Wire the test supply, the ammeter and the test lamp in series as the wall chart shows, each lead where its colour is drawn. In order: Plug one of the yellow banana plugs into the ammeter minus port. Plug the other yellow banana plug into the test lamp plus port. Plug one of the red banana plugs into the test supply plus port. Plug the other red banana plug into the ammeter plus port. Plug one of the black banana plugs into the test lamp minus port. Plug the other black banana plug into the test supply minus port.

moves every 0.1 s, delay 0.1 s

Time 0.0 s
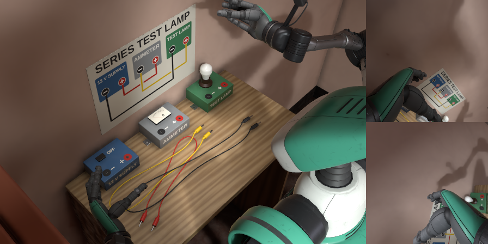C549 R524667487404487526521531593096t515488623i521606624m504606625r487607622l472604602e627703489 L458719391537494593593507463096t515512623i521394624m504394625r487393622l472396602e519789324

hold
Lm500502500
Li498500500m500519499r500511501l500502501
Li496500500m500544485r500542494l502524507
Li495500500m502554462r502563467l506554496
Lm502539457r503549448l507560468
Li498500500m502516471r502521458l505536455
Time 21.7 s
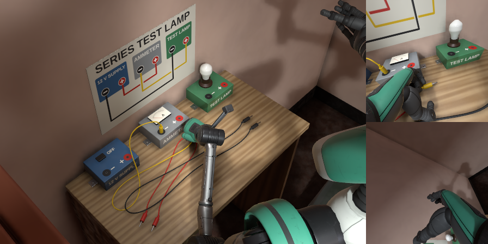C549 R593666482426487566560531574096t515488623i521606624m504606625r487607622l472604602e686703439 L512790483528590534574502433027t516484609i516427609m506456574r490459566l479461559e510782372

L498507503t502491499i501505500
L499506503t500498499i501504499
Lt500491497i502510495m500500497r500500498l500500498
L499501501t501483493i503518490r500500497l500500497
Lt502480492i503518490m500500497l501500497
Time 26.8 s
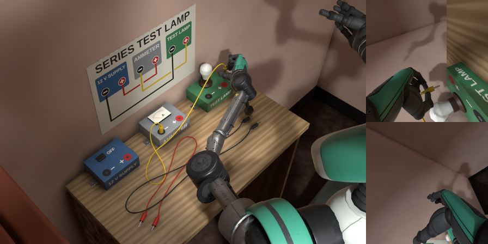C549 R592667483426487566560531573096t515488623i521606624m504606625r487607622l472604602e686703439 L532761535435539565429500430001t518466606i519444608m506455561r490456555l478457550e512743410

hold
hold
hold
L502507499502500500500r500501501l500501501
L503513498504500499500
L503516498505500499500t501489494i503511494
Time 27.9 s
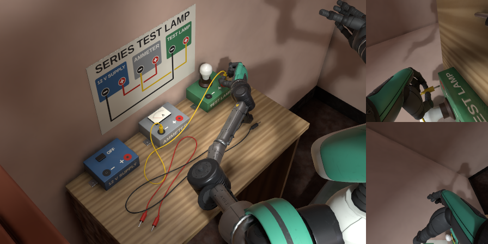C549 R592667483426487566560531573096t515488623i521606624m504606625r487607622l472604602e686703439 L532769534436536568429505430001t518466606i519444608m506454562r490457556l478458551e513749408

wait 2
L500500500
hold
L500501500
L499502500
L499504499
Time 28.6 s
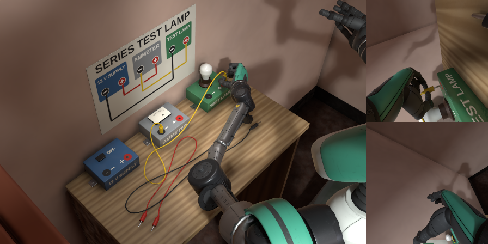C549 R592667483426487566560531573096t515488623i521606624m504606625r487607622l472604602e686703439 L532770535436536568429505430001t518466606i519444608m506454562r490457556l478458551e513749408

L500506499
L500507500
L500507501
L500508500t500489494i502511493
L500509500t501487493i503513492
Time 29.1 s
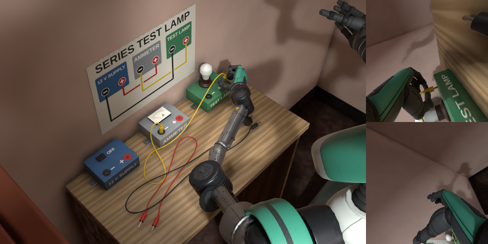C549 R592666483426487566560531574096t515488623i521606624m504606625r487607622l472604602e686703439 L532772535436535568429506430001t518466606i519444608m506454562r490457556l478458551e514750408

L499509501t502485491i502516490
L499507500t503483489i501518487
Lt504481488i504519487
Lt505479486i505521485
hold
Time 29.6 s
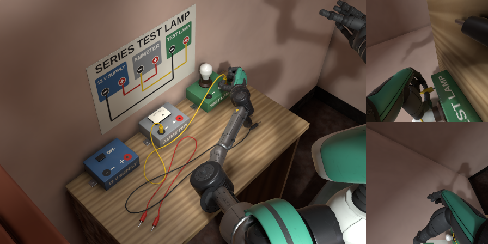C549 R592666483426487566560531574096t515488623i521606624m504606625r487607622l472604602e686703439 L532774535436535568429506430001t516465606i519444608m506454562r490457556l478458551e515751407

hold
L499506500
L498509500
L498512500
L498515500
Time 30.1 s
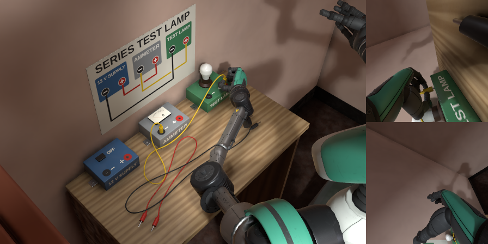C549 R592666482426487566560531574096t515488623i521606624m504606625r487607622l472604602e686703439 L532774535436535568429506430000t516465606i519444608m506454562r490457556l478458551e515751407

L499516500
L499513501
L499510501
L498508501
L498507500
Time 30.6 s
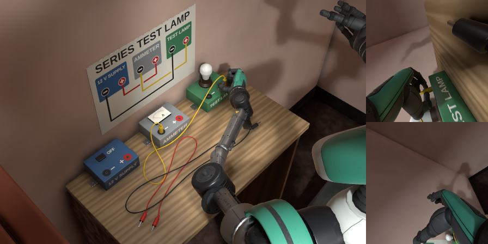C549 R592666482426487566560531574096t515488623i521606624m504606625r487607622l472604602e686703439 L532776535436535568429506430000t515464605i519444608m506454562r490457556l478458551e515752407

hold
hold
hold
R476510496494490502500 L499503501t502489494i502512493
R453520490488479504500 L499500501t499500500i500501500
R442525484485474506500 L499500500t499501500i499500500
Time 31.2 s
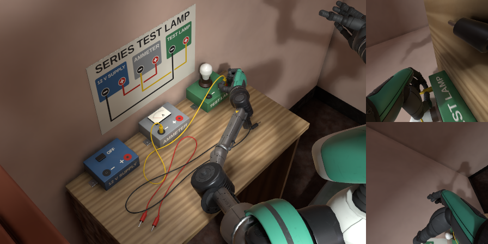C549 R589668481423488562556534576096t515488623i521606624m504606625r487607622l472604602e685703440 L532775535436535568429506430001t516465606i520444608m506454562r490457556l478458551e515752407

R443524479484473507500 L500500499t499502499i497499499
R446521473483473508500 L505498494t500502499i499499499
R449517468481473510500e483511510 L511497486500500500500t500503500i499498499e492503495
R453514463480474511500e483511509 L519493473501498496500t500506501i499492499m500501504r500501504l500501503e486509489
R458510462480475512500 L522488461502496492500t501504501i499493500m500501506
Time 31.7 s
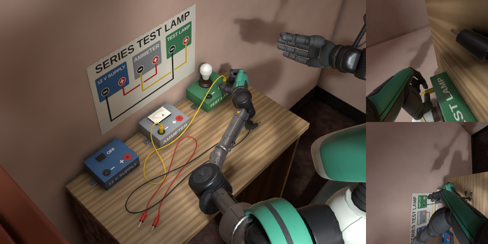C549 R559680468403489523512562577096t515488623i521606624m504606625r487607622l472604602e675709446 L534775532436536568429506430005t516468605i518441608m506454562r490457556l478458551e513753406

R463505462479476512500 L512480451504492483500m500500506r500503504l500502506
R467500462478477513500 L496470446506488476500t501500500m500500506r500501505
R471495463477478514500 L478465447507486472500m500501505r500501505l500500503
R475491465476480515500 L467463451507485471500m500501504r500499503l501500502
R480487469476481515500 L461462454507485471500m500501503r500500502e475507467
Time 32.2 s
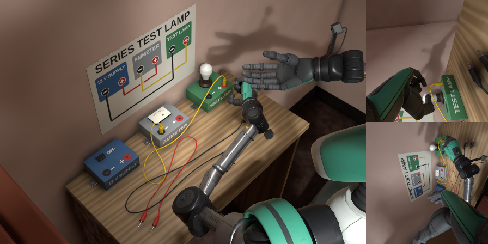C549 R540681447405469490468584543096t515488623i521606624m504606625r487607622l472604602e664717451 L536764507441551562446533422012t517472606i517434608m506456571r490460564l478460558e501762392

R485484472475482515500 L460462455507485472500e476504468
R489481476474483516500 L460462454507485472500l500500501e480503468
R492479481474484516500 L461462454507486471500e483502470
R495477487474486515500 L461461454507486471500e485500472
R497477492473487515500 L460463454507485472500
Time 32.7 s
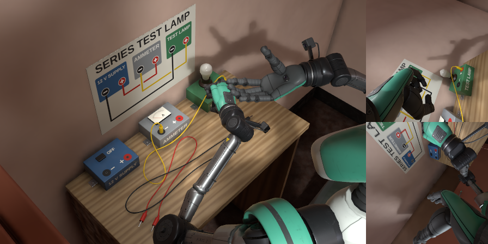C549 R533671433423438484440579488096t515488623i521606624m504606625r487607622l472604602e653729453 L517744482458570558492560421011t517472606i517434608m506457574r490460566l479461559e489765375

R498477498472488515500 L460462455507485472500
R500477503471489515500 L460462455507485471500
R502479510471490515500 L461462454507486471500
R503481514471491514500 L462463454506486472500
R503486516474493512500 L466467459505487475500
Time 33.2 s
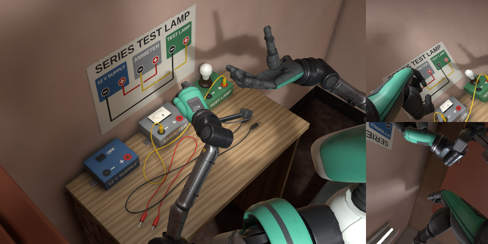C549 R533657433443418508431542441096t515488623i521606624m504606625r487607622l472604602e641741451 L498725458483578561543561434011t517472606i517434608m506457574r490460566l479461559e485766363

R503490517477494510500e496503499 L470471466505489478500
R502492517478494509500e517475508 L474475470505491481500
R503493524475495511500e522466510 L478479474504492484500
R505496532471496511500e510482504 L484483480503494488500
R503503536469495510500e496503500 L491491489501496493500
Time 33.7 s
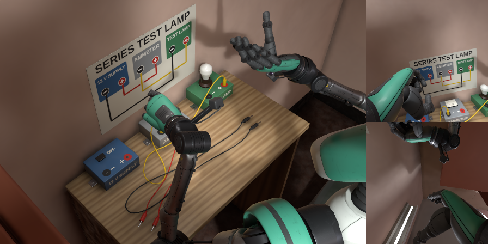C549 R535651444456419540436497424096t515488623i521606624m504606625r487607622l472604602e644735452 L484711440501575567574544450011t517472606i517434608m506457574r490460566l479461559e485765366

R500506534471496509500e492508498
R500506522482498506500e494505499
Re498501499 L500499500
hold
hold
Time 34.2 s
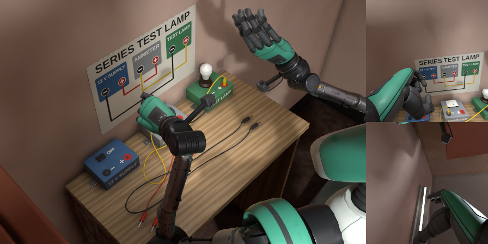C549 R535654459462435566443460428096t515488623i521606624m504606625r487607622l472604602e642737452 L481709438503574567578540452011t517472606i517434608m506457574r490460566l479461559e485763367

hold
hold
hold
L500500500
hold
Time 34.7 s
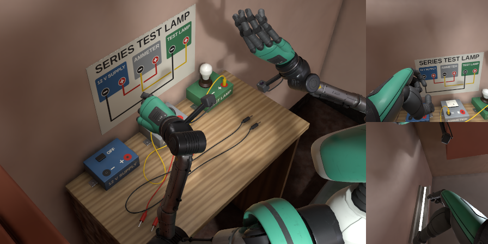C549 R536654458462435566443460428096t515488623i521606624m504606625r487607622l472604602e642737451 L481709438503574567578540452011t517472606i517434608m506457574r490460566l479461559e485763367

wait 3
Ri499500500m500491500r500498500
Ri497500500m500470494r500475500l501490505
Ri495500500m501448474r501445484l504460505
Ri495500500m502451454r502442458l507438483
Rm502472458r502464448l506450456
Rr501489464l503478457
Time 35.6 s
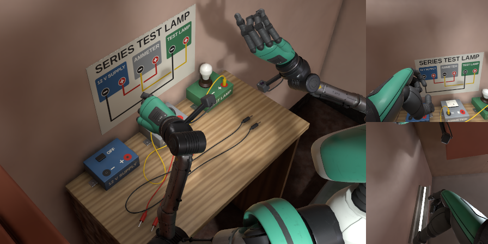C549 R536654458462435566443460428075t515488623i516605624m505552598r489551603l476560605e642737451 L481709438503574567578540453011t517472606i517434608m506457574r490460566l479461559e485763367

Rl500499478
Rr500501497l500501494
Rr500500499l501500498
Rl501500498
hold
Rl500500498
B500500503
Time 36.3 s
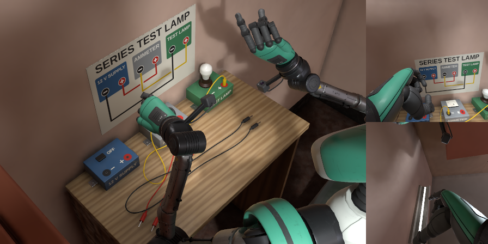C549 R536654458462435566443460428072t515488623i515605624m506543575r490540566l479539561e642737451 L481709438503574567578540453011t517472606i517434608m506457574r490460566l479461559e485763367

Rl500500499 B500500512
B499499526
B499499541
B499499554
R499499499 B498499564
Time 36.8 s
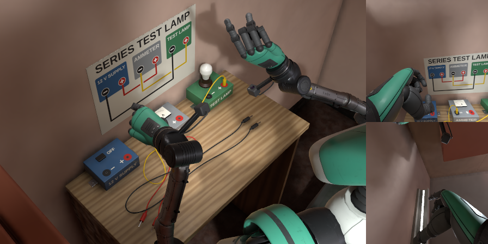C549 R527653452457435562449460423072t515488623i515605624m506543575r490540566l479539560e635737454 L474709427497574567582540460011t517472606i517434608m506457574r490460566l479461559e484763359

L499500500 B498499571
B498499574
B498498574
B498498570
B499499563
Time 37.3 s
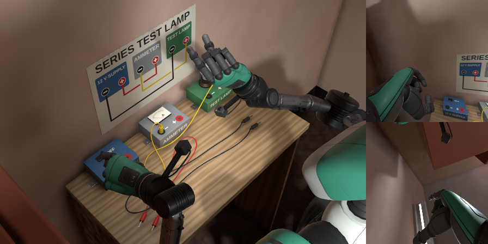C549 R503653430442435549471460413072t515488623i515605624m506543575r490540566l479539560e608737460 L459709392480574564590540483011t517472606i517434608m506457574r490460566l479461559e487763330

B499499553
B499499541
B500500526
hold
hold
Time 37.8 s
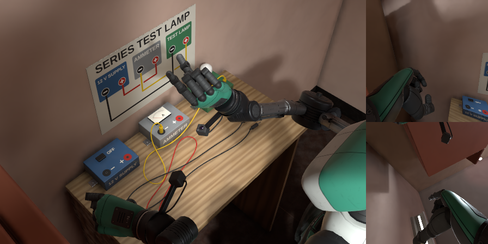C549 R493653414435435540484460409072t515488623i515605624m506543575r490540566l479539560e589737460 L455709370470574561592540496011t517472606i517434608m506457574r490460566l479461559e493763310

hold
hold
hold
hold
hold
hold
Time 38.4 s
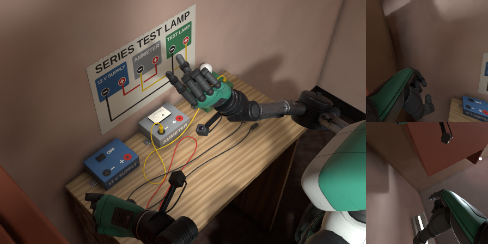C549 R493653414435435540484460409072t515488623i515605624m506543575r490540566l479539560e589737460 L455709370470574560592540496011t517472606i517434608m506457574r490460566l479461559e493763310

hold
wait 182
R491509511487497496500t500504501i500491502
R482519522475494491500t500509502i500485502
R478526525470493489500t500511501i500484497
R477530524469493488500t500512500i500489492e495510493
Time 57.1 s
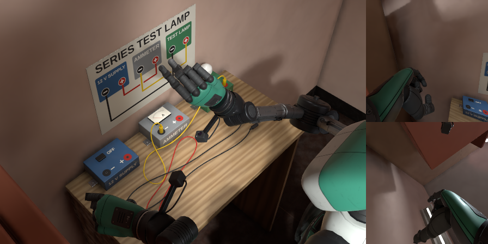C549 R488659421428451549485442420059t515494625i515593626m506543575r490540566l479539560e588739458 L455709370470574560592540496011t517472606i517434608m506457574r490460566l479461559e493763310

R478535522469494488500t500510495i501490484e496510493
R478539520469495487500t500510489i501490486
R479543516470495486500t500511483i501490491
R480546513470496485500t500510487i501490498
R482549509470497485500t501512493i501490500e495511491
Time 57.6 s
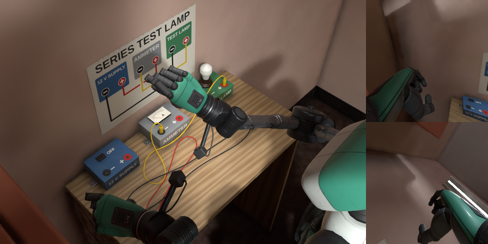C549 R475681432416500554474412460030t516513611i516574608m506543575r490540566l479539560e586746454 L455709370470574560592540496011t517472606i517434608m506457574r490460566l479461559e493763310

R483551505471497484500t501511498i500495500e496511491
R486555500471497483500t501510499i500496500e496512490
R489555496471497483500t500502499i501495498m500500499r500501499l500501499e496512489
R492557491472497482500t500495500i500498500m499500500e496512489
R495557487473497481500t500499500e496512488
